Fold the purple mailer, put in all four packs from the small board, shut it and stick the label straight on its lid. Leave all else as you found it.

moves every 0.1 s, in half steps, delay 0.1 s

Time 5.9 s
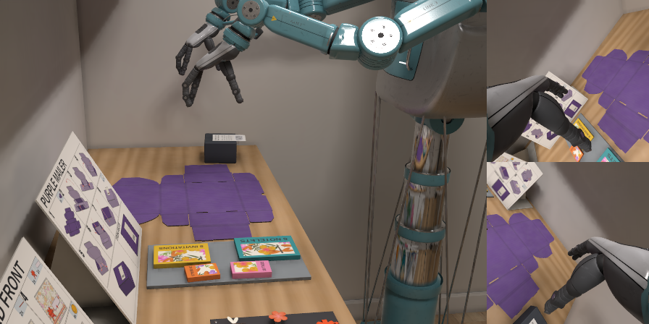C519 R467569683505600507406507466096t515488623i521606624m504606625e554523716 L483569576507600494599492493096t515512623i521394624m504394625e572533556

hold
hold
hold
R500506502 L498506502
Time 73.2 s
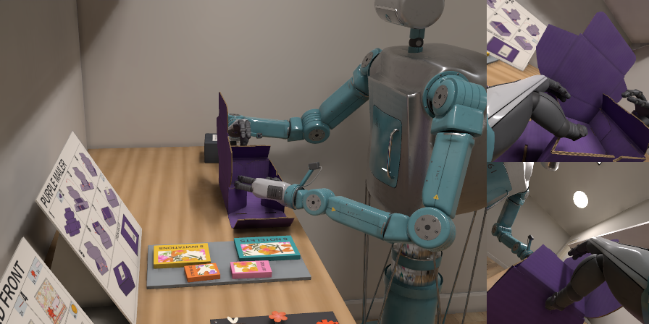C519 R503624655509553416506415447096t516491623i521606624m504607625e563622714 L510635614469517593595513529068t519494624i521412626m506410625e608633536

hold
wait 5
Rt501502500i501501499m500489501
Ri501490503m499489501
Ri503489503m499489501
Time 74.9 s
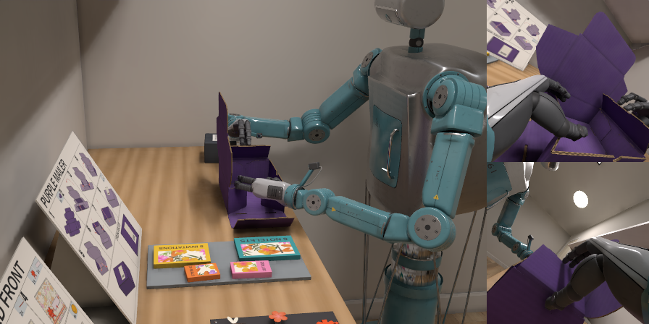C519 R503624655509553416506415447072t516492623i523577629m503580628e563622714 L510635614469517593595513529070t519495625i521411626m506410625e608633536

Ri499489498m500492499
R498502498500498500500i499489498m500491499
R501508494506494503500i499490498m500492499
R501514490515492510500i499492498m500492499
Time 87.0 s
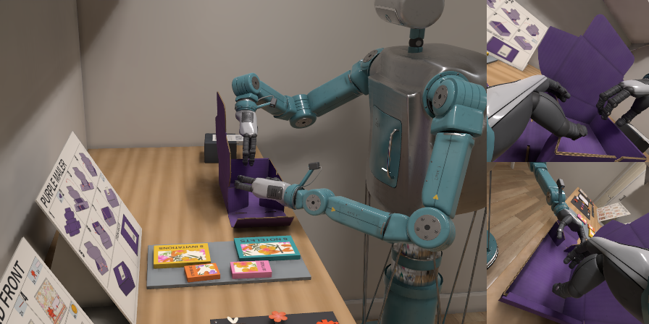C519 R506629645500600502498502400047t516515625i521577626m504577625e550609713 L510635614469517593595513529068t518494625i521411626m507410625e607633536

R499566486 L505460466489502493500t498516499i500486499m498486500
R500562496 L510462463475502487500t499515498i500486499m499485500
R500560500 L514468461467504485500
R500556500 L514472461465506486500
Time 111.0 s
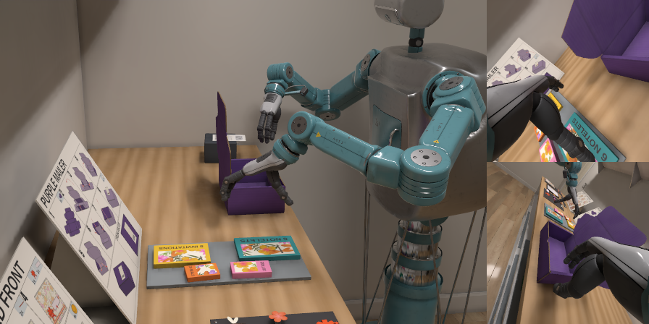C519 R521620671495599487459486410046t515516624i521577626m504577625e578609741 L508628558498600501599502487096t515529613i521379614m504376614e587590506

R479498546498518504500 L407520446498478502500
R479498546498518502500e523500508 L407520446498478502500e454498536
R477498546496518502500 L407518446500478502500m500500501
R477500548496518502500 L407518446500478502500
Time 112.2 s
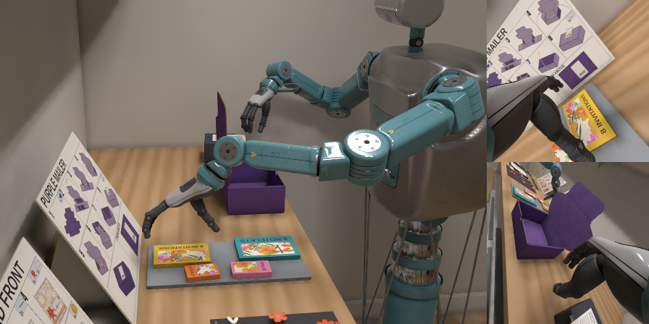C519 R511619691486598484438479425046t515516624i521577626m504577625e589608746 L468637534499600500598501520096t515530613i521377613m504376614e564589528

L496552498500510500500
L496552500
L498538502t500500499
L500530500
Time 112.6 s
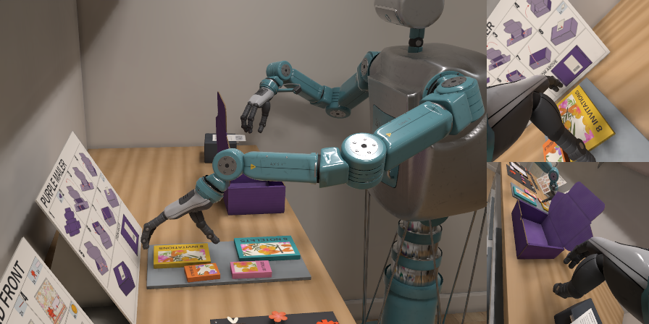C519 R511619691486598484438479425046t515516624i521577626m504577625e589608746 L467645534499600500599501515096t515531612i521376612m504376613e564591530

L502526500
L500516500
L500506500
hold
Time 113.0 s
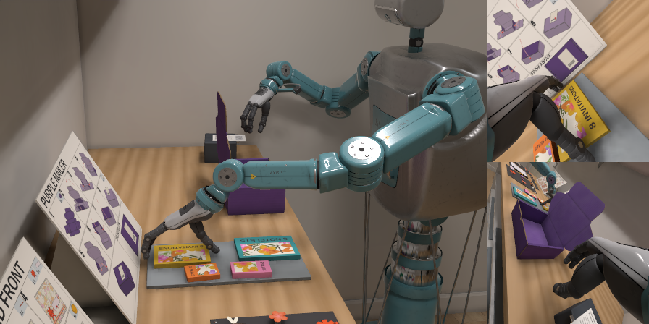C519 R511619691486598484438479425046t515516624i521577626m504577625e589608746 L467651534499600500599501515096t515531611i521376612m504375613e564593532

hold
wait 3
L500498498
hold
hold
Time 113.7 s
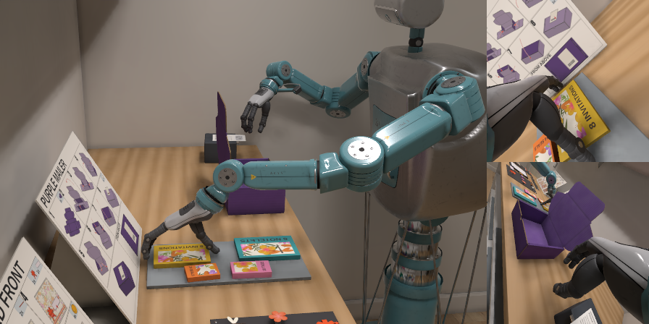C519 R511619691486598484438479425046t515516624i521577626m504577625e589608746 L467651534498600500599502515096t515531611i521376612m504375613e564594532

hold
Lt500496503i500505504m500505504
hold
Lt500496503i500506504m500505504
Lt500497502i500506504m500505504
Li500506503m500505503
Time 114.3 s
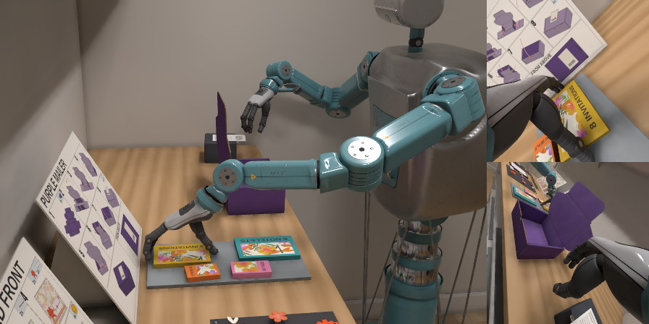C519 R511619691486598484438479425046t515516624i521577626m504577625e589608746 L467650534498600500599502515096t515528614i521381616m504380617e564593532

Lt500498501i500505503m500505503
Lt500497502i500504503m500506503
Lt500496502i500499499m500505503
Lt500501500i500498499m500505503
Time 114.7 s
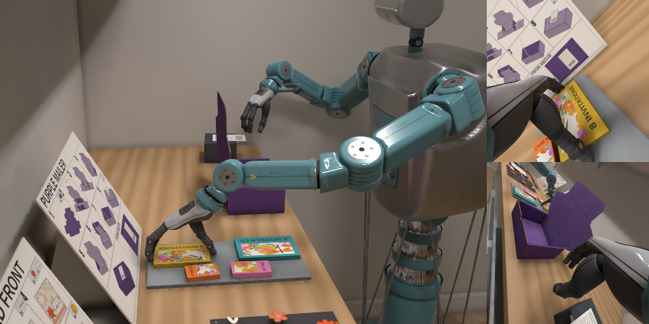C519 R511619691486598484438479425046t515516624i521577626m504577625e589608746 L467650534498600500599502515096t515525616i521385619m504385620e564593532

Lt500499500i500503501m500501500
Lt500494502i500507503m500503500
Lt500487505i500511505m500505501
Lt500485505i500511504m500507501
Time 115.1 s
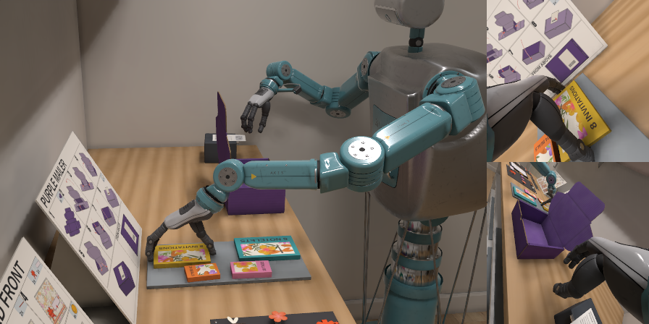C519 R511619691486598484438479425046t515516624i521577626m504577625e589608746 L467650534498600500599502515096t515524616i521386619m504386621e564593532

hold
Lt500487505i499511504m500507502
hold
L500498500
L502492500
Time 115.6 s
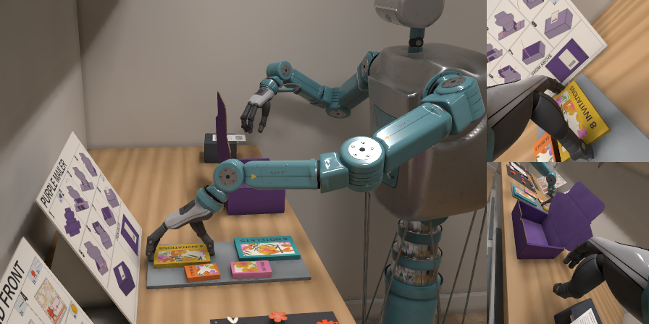C519 R511619691486598484438479425046t515516624i521577626m504577625e589608746 L467650534498600500599502515096t515522618i521387620m504387622e564593531

L502466500500502500500
L504426504500504500500
L515418514500512500500e512468461
L532442525500524500500
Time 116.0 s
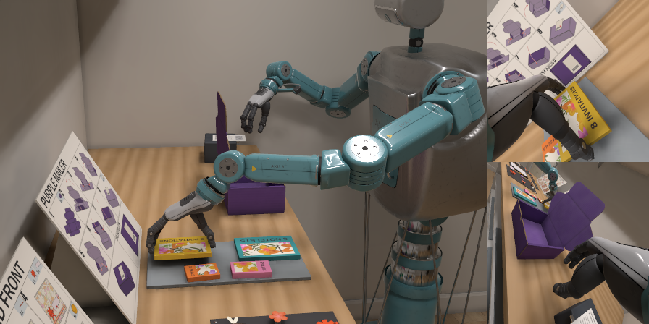C519 R511619691486598484438479425046t515516624i521577626m504577625e588608746 L468642534498600500599502514096t515522618i521387620m504387622e565591528

L543470533500532498500
L546482537500536498500
L546488537502538500500
L548490537502538500500
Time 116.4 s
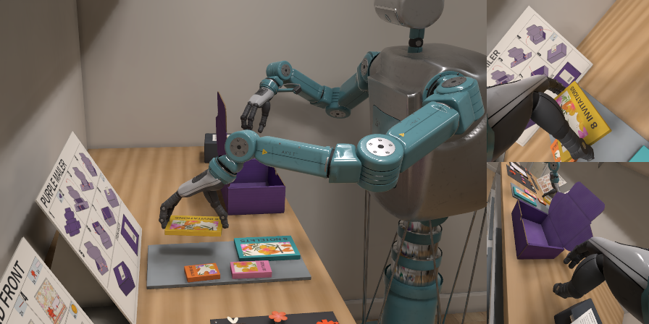C519 R511619691486598484438479425046t515516624i521577626m504577625e588608746 L476633541498600499600502493096t515522618i521387620m504387622e570589520

L548492537500538498500
L546492537500536498500t498487504i500510504
L544490537502536500500
L546490537502536500500
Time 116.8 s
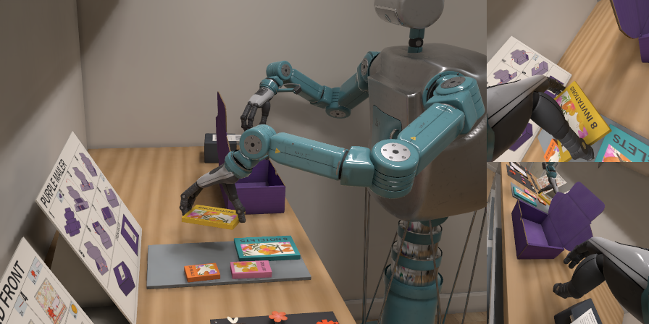C519 R511619691486598484438479425046t515516624i521577626m504577625e588608746 L486631549498600500594502466096t515522618i521387620m504387622e576590514

L546490537500538498500
L546490537500538498500
L546490537500536498500
L546490537500536498500
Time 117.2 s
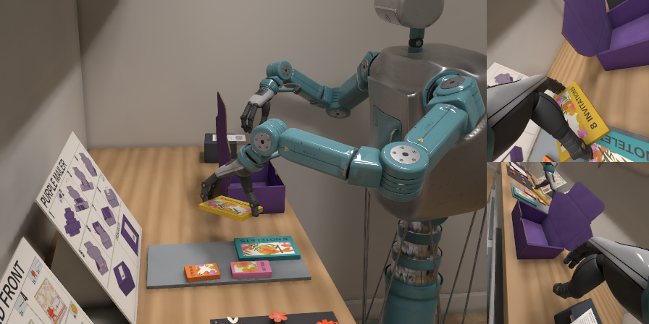C519 R511619691486598484438479425046t515516624i521577626m504577625e588608746 L496629557498600500581502441096t514521618i521387620m504387622e580590511

L546490537502536498500
L546490537502536500500
L546490537500536500500e505494494
L546490537500536498500t501488504m500507501
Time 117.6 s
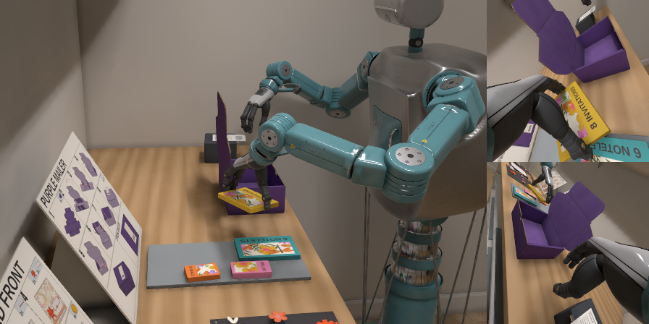C519 R511619691486598484438479425046t515516624i521577626m504577625e588608746 L506627565498600501562502422096t514521618i521387620m504387622e582590510

L544490539500536498500
L543492547500536500500
L532494564500532500500
L513498586500524498500
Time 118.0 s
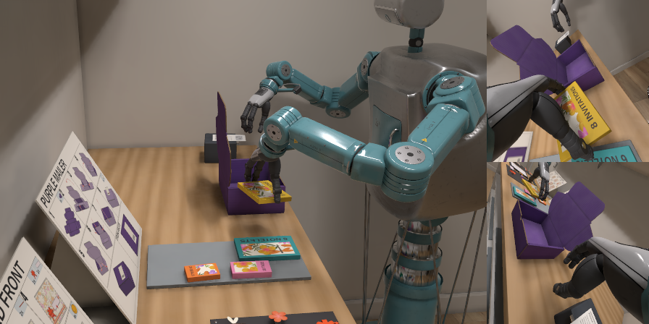C519 R511619691486598484438479425046t515516624i521577626m504577625e588608746 L516625573499600501539502408096t515521618i521387620m504387622e581590510

L496502600500516498500
L485504603500510498500
L482504601500506500500
L480504600502506500500e449500569
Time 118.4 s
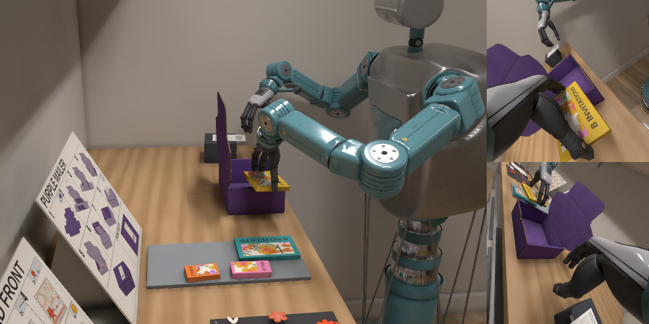C519 R511619691486598484438479425046t515516624i521577626m504577625e588608746 L516625594500600501526501403096t515521618i521387620m504387622e570592521

L479506602502506500500e452496574
L479506602500506502500t498488504i499510503
L481504603500506502500
L481506603502506502500
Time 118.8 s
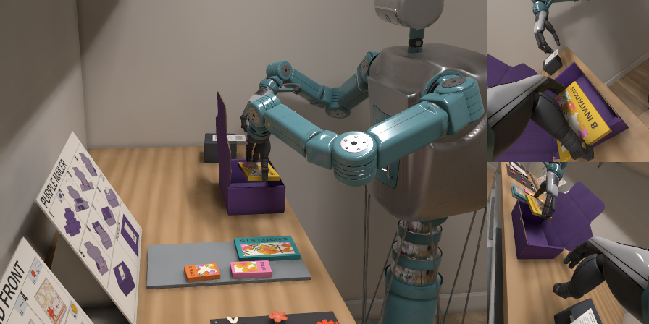C519 R511619691486598484438479425046t515516624i521577626m504577625e588608746 L512627616500600501521501402096t515522618i521387620m504387622e560592538

L486504579502504502500
L492502537
L497500508500500500500
hold
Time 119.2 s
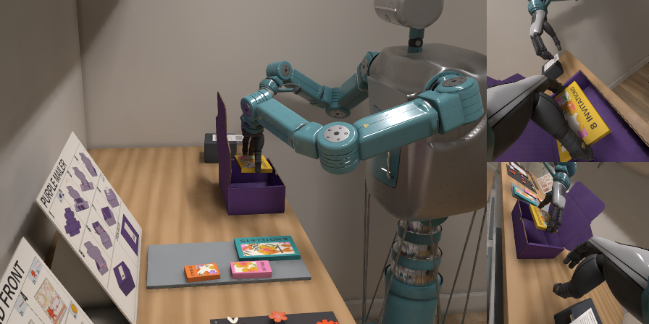C519 R511619691486598484438479425046t515516624i521577626m504577625e588608746 L509627632500600501518501402096t514522618i521387620m504387622e555591552

hold
L496542496502502502500
L493584493
L494602495
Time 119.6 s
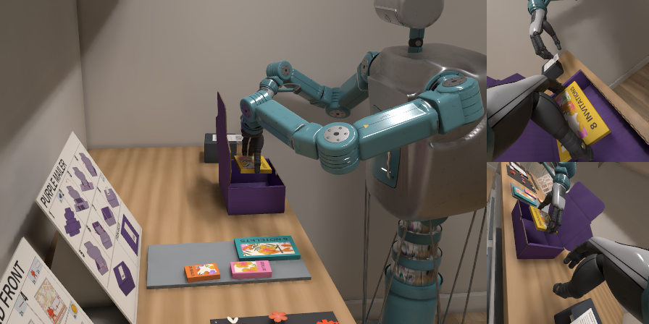C519 R511619691486598484438479425046t515516624i521577626m504577625e588608746 L509631631500600502518502402096t514522618i521387620m504387622e555593552

L498596500
L500570500
L500538500
L500514500
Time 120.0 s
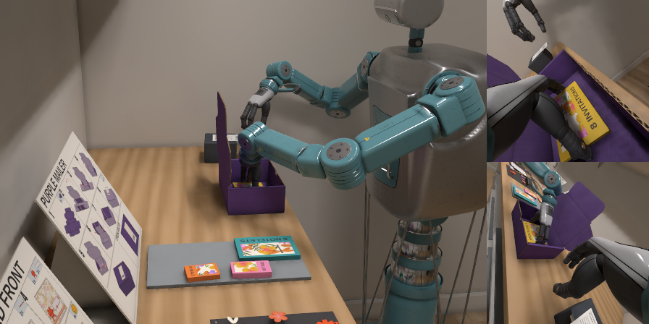C519 R511619691486598484438479425046t515516624i521577626m504577625e588608746 L508650631500600502517502402096t514522618i521387620m504387622e559602555

hold
Lt501488504i500509503m501508502
hold
Lt499490503i500507502m500506501
Lt500497501i500502501m500502500
Lt500501500i500499500m500499500
Lt500502499i500499499m500499499
Lt500502499i500499499m500499499
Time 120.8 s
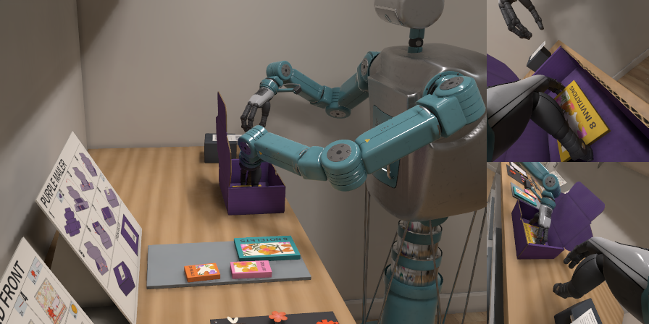C519 R511619691486598484438479425046t515516624i521577626m504577625e588608746 L508652631499600502517502402096t514523618i521385619m504385621e559602555

Lt503503498i500498498m500498498
Lt501505496i500495496m500494495
Lt502507494i500493495m500492494
Lt499504496m500494495
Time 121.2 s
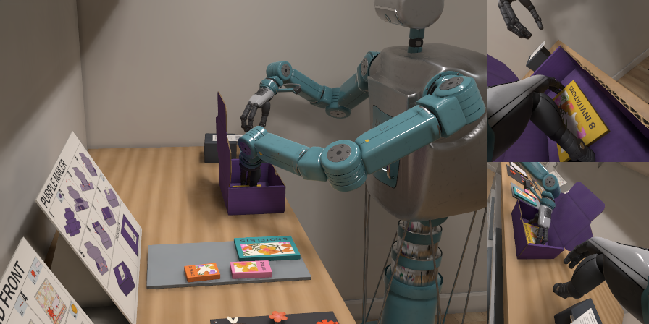C519 R511619691486598484438479425046t515516624i521577626m504577625e588608746 L508652631499600502517502402096t516528615i521382616m504382618e559603555

Lt499501499i500497498
L500492500
L502456500e489474489
L504414500t500499501
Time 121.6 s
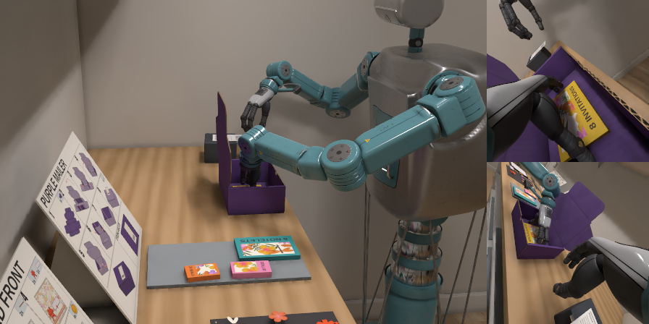C519 R511619691486598484438479425046t515516624i521577626m504577625e588608746 L508650631499600502517502402096t515530613i521378613m504377614e559602555

L506396499
L507400493500498500500
L510424465500486500500
L515452431500474498500
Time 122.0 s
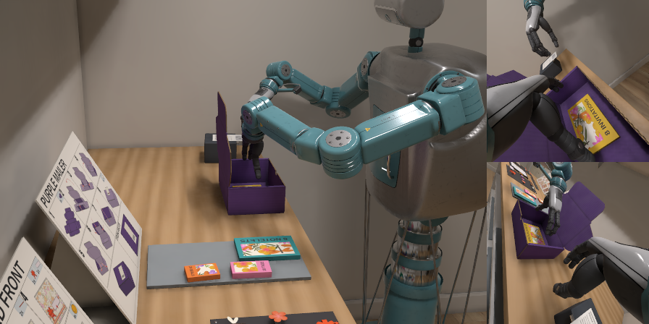C519 R511619691486598484438479425046t515516624i521577626m504577625e589608746 L509629630498600502519503402096t515529613i521377613m504377614e556593551

L517478409500468498500
L518492405500464498500
L518498405500464498500
L518500403500464500500e551494417
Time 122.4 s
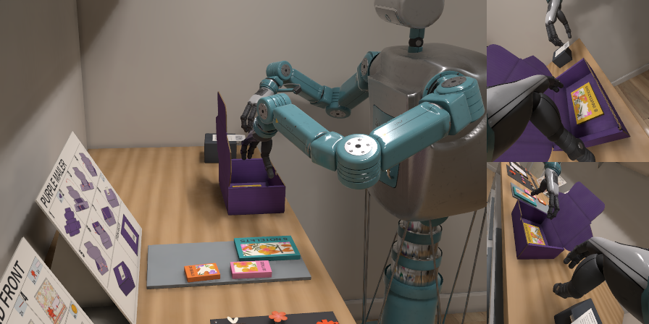C519 R511619691486598484438479425046t515516624i521577626m504577625e589608746 L513625610499600502543503410096t515529613i521377613m504377614e563592533

L518500403500464500500
L518498403500464498500
L514498405498464498500
L510500404498464498500
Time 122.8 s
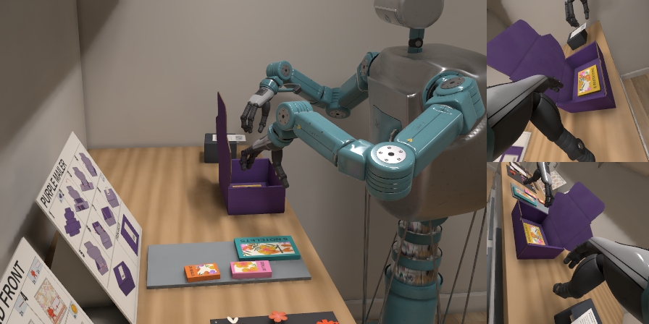C519 R511619691486598484438479425046t515516624i521577626m504577625e588609746 L517625589498600502566503425096t515529613i521377613m504377614e575591516

L497502407500464500500
L483506410500462500500
L467510412500462500500
L454514415498464500500
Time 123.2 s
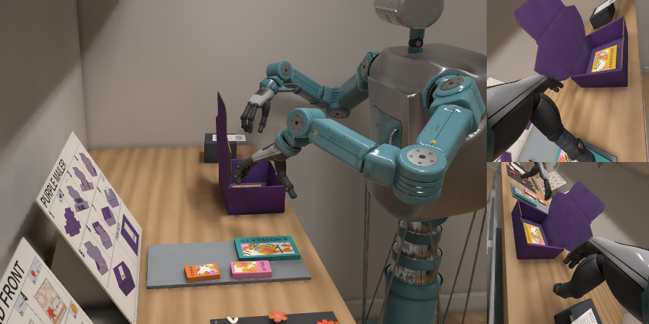C519 R511619691486598484438479425046t515516624i521577626m504577625e588609746 L515625570498600502584503446096t515529613i521377613m504377614e586590506

L446514416498464500500
L444516418500464500500
L444516418500464500500
L444514418500464500500
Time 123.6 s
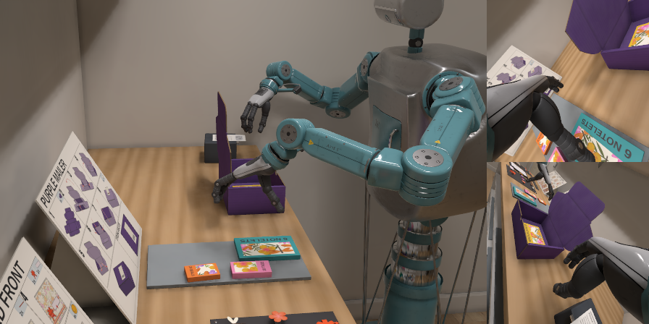C519 R511619691486598484438479425046t515516624i521577626m504577625e588609746 L504629551498600501596502471096t515529613i521377613m504377614e589590505

L442514418500462502500e485496509
L442514418498462502500
L444514418498464500500
L444516418500464500500
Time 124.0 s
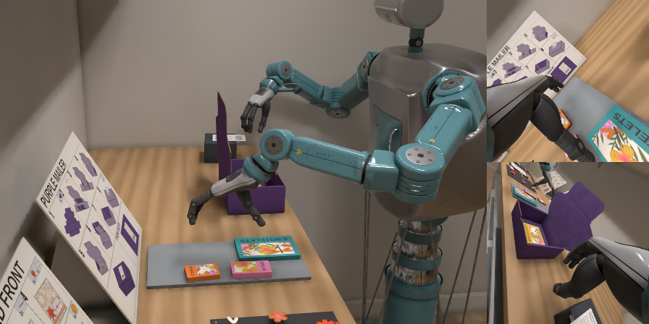C519 R511619691486598484438479425046t515516624i521577626m504577625e588608746 L492632533498600501600502498096t515529613i521377613m504377614e585589507

L442516418498464502500
L446514422498466502500
L467508452498478502500
hold
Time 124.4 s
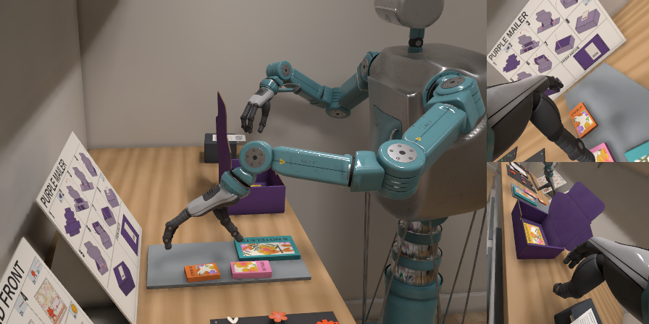C519 R511619691486598484438479425046t515516624i521577626m504577625e588608746 L480635516499600500597501523096t515529613i521377613m504377614e578589512

hold
hold
L498500500500500500500
hold
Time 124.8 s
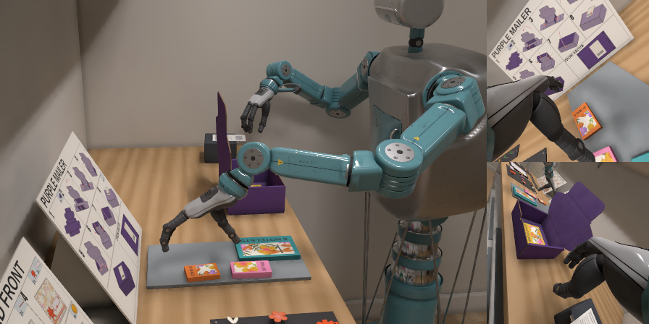C519 R511619691486598484438479425046t515516624i521577626m504577625e588608746 L480635516498600500597502524096t515529613i521377613m504377614e577589513

L500502502t500495503i500506504m500505504
L500508502t500489507i500512508m500511508
L500514500t500489507i500512508m500512508
L500516500i500512507m500512507
